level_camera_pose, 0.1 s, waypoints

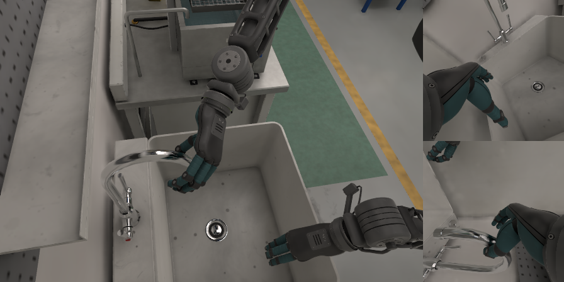R -42 492 237, -71 64 -31, 26 -17 -95, 59, tips 15 10 124, 21 84 125, 4 84 125, -13 84 122. L 226 684 136, 0 100 0, 98 0 17, 96, tips 15 12 123, 21 -106 124, 4 -106 125, -13 -107 122. Camera 1667, 4 85 53, 100 -4 0
R490623309429564469526483405059t500500500i500500500m500500500r500500500 L557671284500600500598500517096t500500500i500500500m500500500r500500500

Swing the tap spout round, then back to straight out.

R491622310429564469526483405086t500481499i500517500m500517500r500516499
